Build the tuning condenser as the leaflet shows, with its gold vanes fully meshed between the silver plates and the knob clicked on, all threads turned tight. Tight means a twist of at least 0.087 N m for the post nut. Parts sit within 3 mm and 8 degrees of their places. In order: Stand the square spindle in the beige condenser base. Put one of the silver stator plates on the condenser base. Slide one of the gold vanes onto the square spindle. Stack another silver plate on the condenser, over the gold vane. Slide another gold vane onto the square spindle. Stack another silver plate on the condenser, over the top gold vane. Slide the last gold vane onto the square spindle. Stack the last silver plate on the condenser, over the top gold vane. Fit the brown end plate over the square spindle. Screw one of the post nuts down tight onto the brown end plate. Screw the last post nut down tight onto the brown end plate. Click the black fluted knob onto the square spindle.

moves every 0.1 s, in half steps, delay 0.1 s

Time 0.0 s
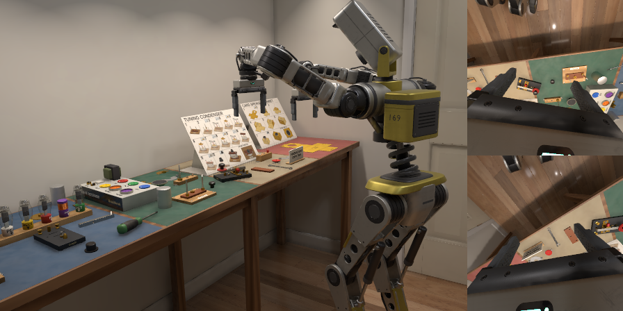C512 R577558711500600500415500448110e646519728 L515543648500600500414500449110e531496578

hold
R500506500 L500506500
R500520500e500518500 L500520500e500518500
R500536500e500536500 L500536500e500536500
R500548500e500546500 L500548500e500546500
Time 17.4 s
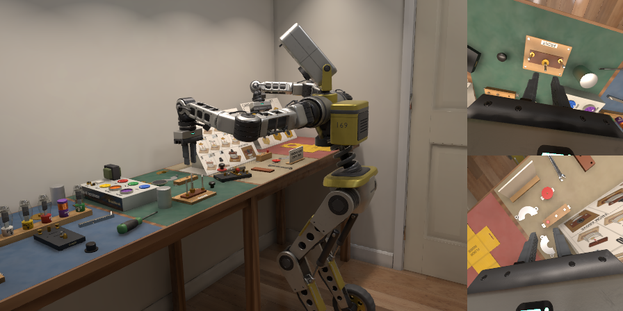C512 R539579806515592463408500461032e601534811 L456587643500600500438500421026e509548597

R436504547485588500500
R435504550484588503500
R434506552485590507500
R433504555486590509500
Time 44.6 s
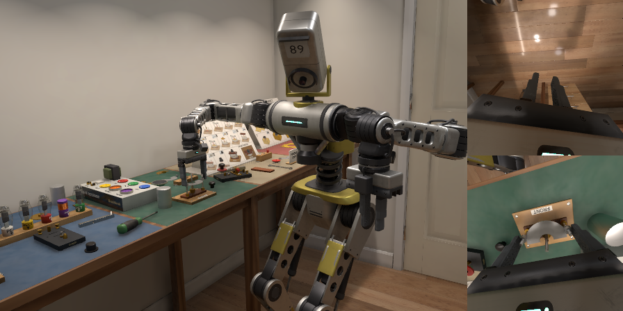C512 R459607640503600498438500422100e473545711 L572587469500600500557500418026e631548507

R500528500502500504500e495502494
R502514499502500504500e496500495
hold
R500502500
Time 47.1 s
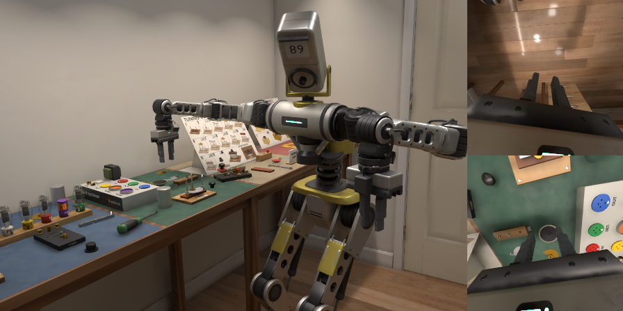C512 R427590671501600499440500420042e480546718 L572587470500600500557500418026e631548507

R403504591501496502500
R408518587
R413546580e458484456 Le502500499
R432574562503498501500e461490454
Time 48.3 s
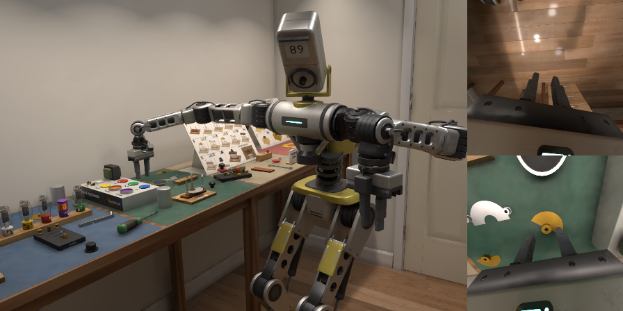C512 R397614700500600500442500419042e467546704 L572587469500600500557500418026e631549507

R499520494
R500524496
R499522498
R499518498
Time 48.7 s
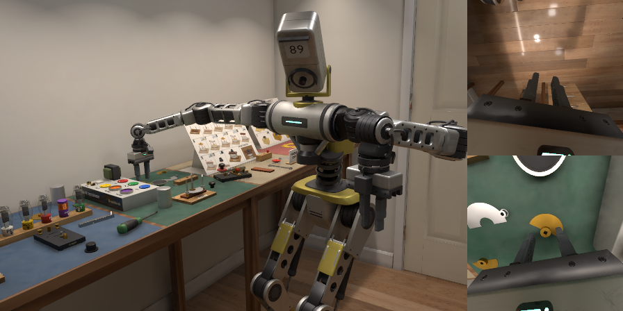C512 R397617699500600500442500419042e467547703 L572587469500600500557500418026e631549507

R499510498501500502470
R500504500
hold
hold
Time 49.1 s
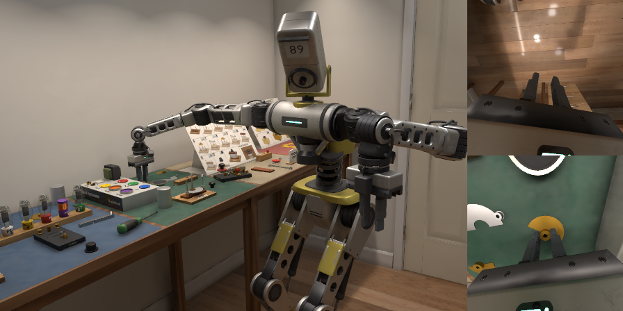C512 R396620698500600500442500419021e467547703 L572587469500600500557500418026e631549507

R500498500
R500484500
R500462500
R500426500
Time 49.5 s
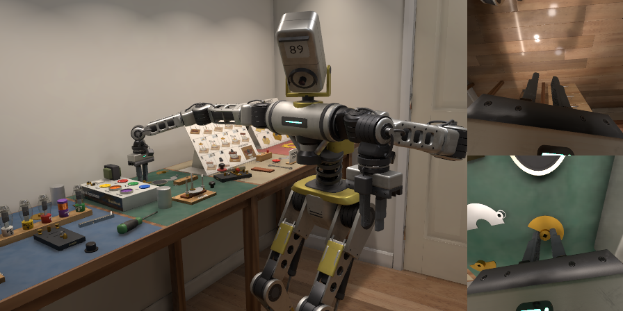C512 R397618699500600501442500419021e467547703 L572587470500600500557500418026e631549507

R500398500
R500384500
R502390499
R502416499
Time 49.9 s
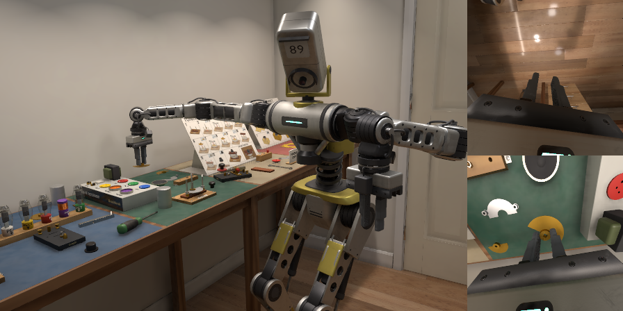C512 R396596699499600500442500419021e469543706 L572587469500600500557500418026e631549507

R500446500
R500476500
R500494500
hold
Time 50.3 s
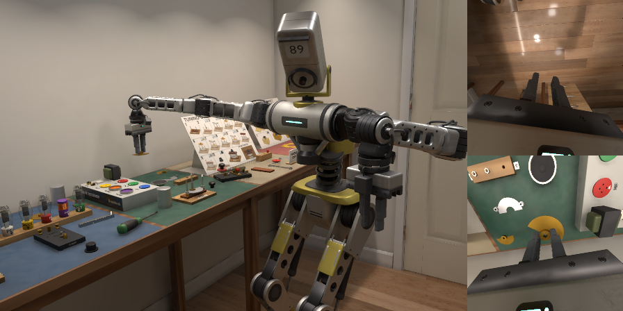C512 R397586699500600501442500418021e468540705 L572587470500600500557500418026e631549507

hold
R504494489497500499500
R511486477
R524474456
R534464436
R542454419
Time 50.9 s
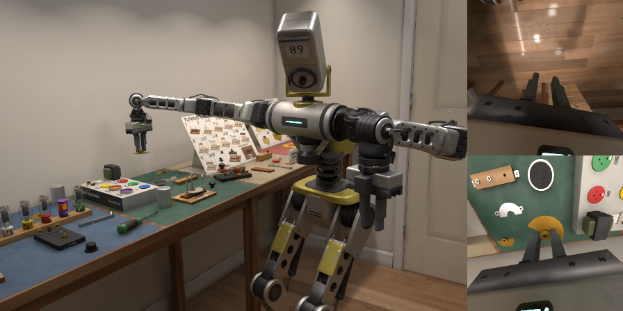C512 R399583694500600499442500419021e469540706 L572587470500600500557500418026e631549507

R546450413
R545454416e501484497
R538458425
R528468445
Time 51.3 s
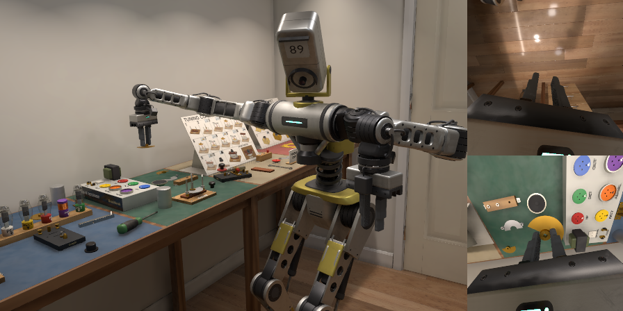C512 R409573676500600500442500418021e470539708 L572587469500600500557500418026e631549507

R517482466
hold
R503498497
R500500500
